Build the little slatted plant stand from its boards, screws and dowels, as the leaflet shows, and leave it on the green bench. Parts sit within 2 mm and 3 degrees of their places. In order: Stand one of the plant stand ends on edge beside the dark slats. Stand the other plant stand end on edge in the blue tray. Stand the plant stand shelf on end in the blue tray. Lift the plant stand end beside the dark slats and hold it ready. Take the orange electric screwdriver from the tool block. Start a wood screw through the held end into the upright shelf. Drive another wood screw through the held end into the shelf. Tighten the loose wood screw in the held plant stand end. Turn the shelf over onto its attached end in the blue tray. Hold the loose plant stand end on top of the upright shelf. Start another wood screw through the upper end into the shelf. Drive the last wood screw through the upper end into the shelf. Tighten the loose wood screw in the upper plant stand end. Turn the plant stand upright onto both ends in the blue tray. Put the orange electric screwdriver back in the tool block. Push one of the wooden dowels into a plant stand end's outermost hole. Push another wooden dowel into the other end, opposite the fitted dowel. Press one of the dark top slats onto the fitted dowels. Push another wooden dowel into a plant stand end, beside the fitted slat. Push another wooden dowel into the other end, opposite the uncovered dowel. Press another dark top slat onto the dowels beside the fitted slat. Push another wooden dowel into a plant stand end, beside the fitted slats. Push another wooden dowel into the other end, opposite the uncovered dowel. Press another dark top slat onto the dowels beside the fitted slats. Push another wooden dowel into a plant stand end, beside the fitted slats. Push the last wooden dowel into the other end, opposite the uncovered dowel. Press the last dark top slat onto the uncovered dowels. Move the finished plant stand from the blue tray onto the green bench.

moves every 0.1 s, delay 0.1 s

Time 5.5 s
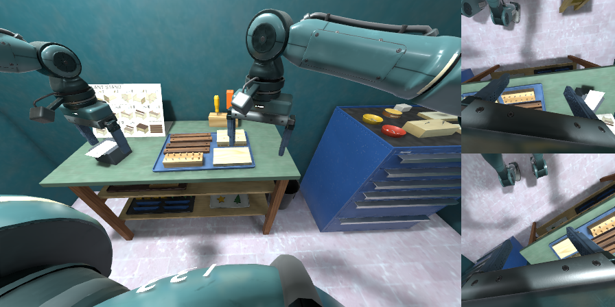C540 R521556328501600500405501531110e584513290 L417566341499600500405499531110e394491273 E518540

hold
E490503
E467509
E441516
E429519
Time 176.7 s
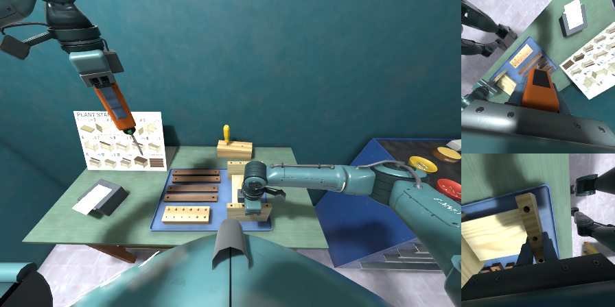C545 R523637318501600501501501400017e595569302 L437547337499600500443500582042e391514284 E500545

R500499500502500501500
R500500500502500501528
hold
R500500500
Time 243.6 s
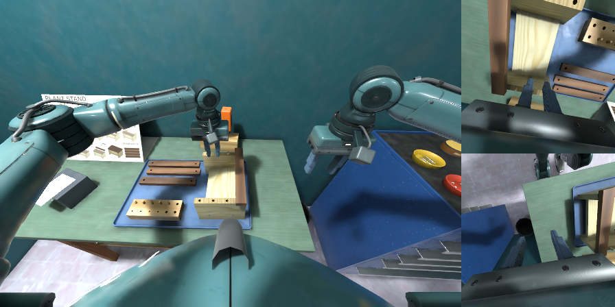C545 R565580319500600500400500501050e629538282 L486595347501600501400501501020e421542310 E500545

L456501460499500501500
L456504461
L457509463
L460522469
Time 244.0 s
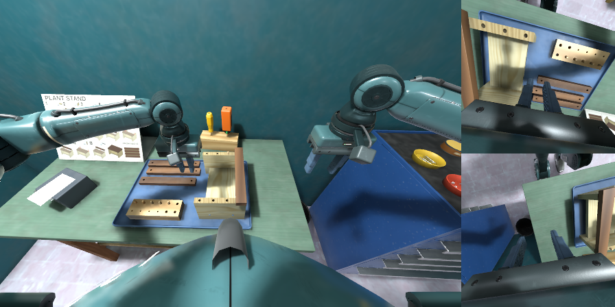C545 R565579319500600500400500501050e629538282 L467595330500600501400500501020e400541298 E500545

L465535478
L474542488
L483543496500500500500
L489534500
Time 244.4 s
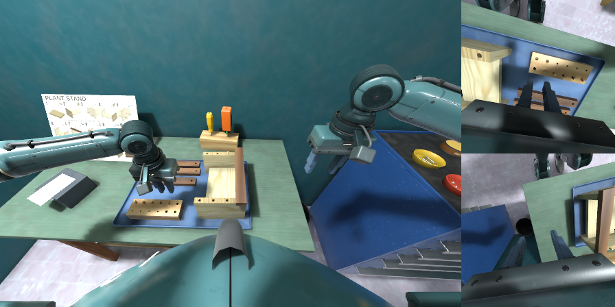C545 R565579319500600500400500501050e629538282 L453609319500600500400500501020e387546284 E500545

L493523500
L496511500e500500499
L499503500
hold
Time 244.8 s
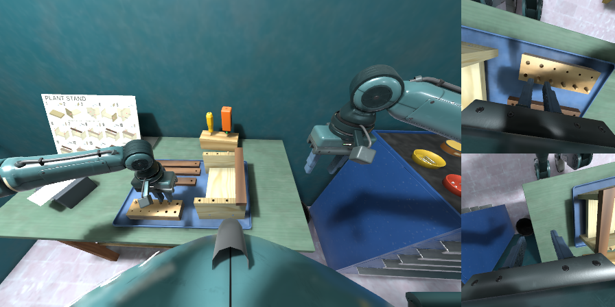C545 R565579319500600500400500501050e629538282 L449620319500600500400500501020e386550282 E500545

hold
L500507500
L500513500
L500515500
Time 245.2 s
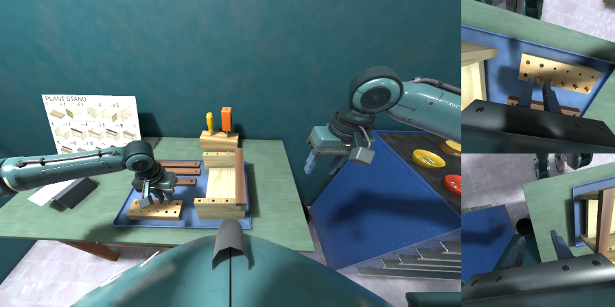C545 R565580319500600500400500501050e629538282 L449622319500600500400500501020e387551282 E500545

L500512500
L500507500
hold
hold
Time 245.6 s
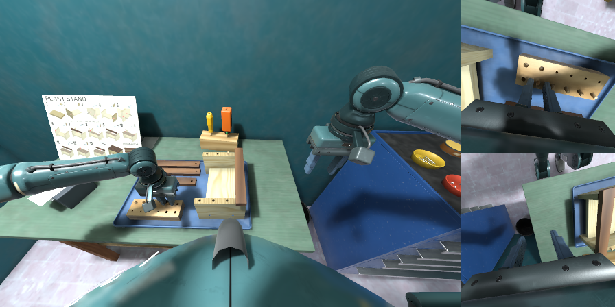C545 R565580319500600500400500501050e629538282 L449626319500600500400500501020e387552282 E500545

hold
L500500500500500500480
hold
hold
hold
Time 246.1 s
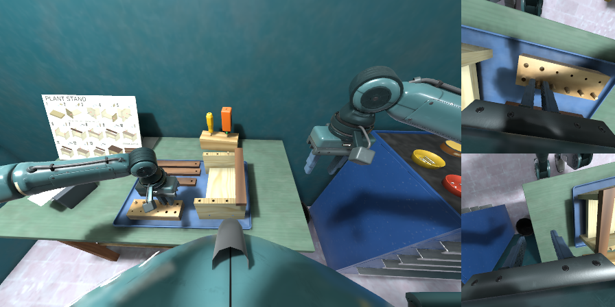C545 R565580319500600500400500501050e629538282 L449626319500600500400500501007e387552282 E500545

hold
hold
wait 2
L500489500
L500476500
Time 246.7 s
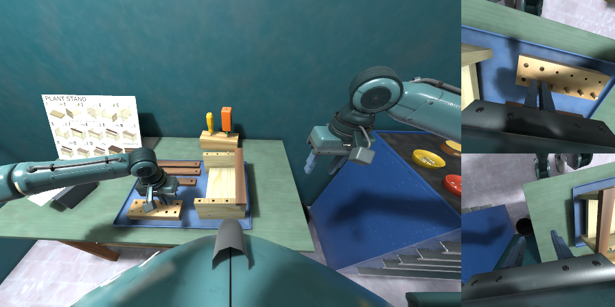C545 R565580319500600500400500501050e629538282 L449626319500600500400500501006e387552282 E500545

L499462500
L500453500
L505446500
L512445498e505479510
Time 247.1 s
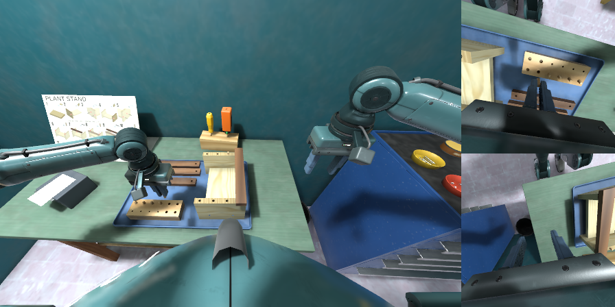C545 R565580319500600500400500501050e629538282 L450605319501600501400501501006e385545282 E500545

L529457495e516483523
L547472493e530490536
L557487492e541496542
L561496492e546498541
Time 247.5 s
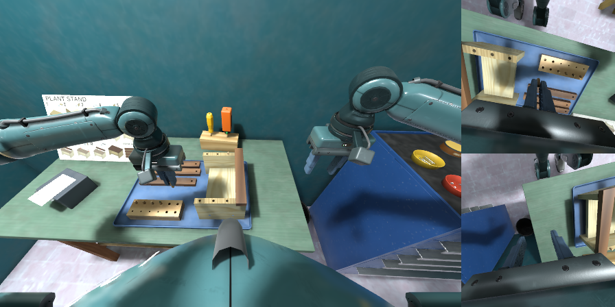C545 R565580319500600500400500501050e629539282 L465592317500600500400500501006e392540291 E500545

L561500491
L561501491
L556504492
L547509493
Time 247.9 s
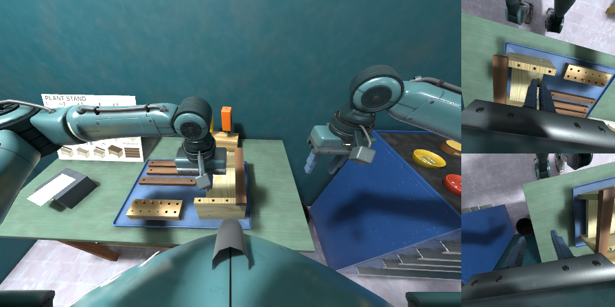C545 R565579319500600500400500501050e629538282 L491591314500600500400500501006e414539308 E500545

L528515495
L510518498
L501512500
L500505501
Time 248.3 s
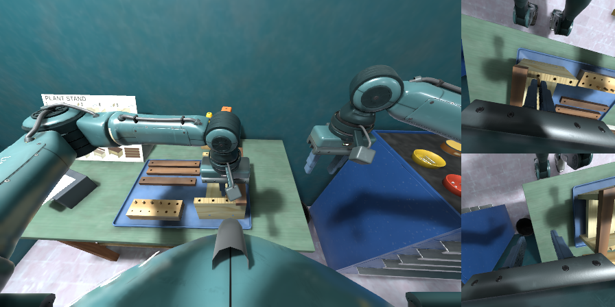C545 R565579319500600500400500501050e629538282 L502597312500600500400500501006e427544312 E500545

hold
L500500500
hold
L500504500
L500508499
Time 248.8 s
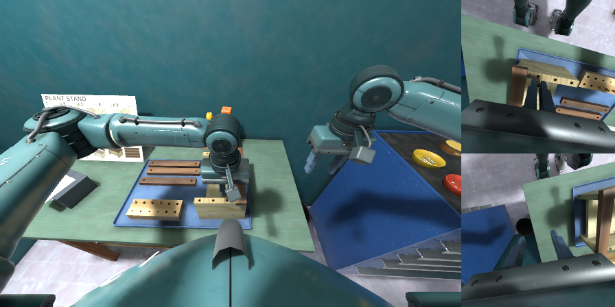C545 R565579319500600500400500501050e629538282 L502598313500600501400500501006e427544312 E500545

L500509499
L500509500
L500509500
L500508500
